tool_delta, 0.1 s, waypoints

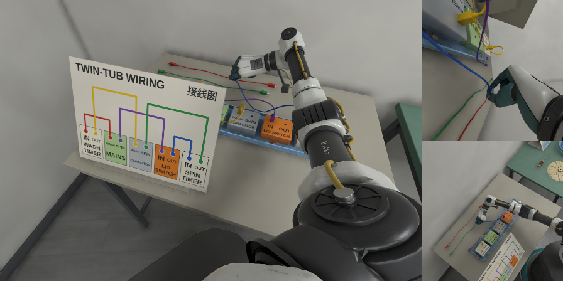R 107 481 680, -44 71 55, -88 -22 -41, 0, tips 15 37 124, 16 60 125, 7 44 63, -10 41 57, -22 41 51. Base. Camera 557, 2 80 60, 100 -3 0

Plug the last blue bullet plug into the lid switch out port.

R531456430498534541499t501511496i502489496m500501499r500502499l500500500 B500500501
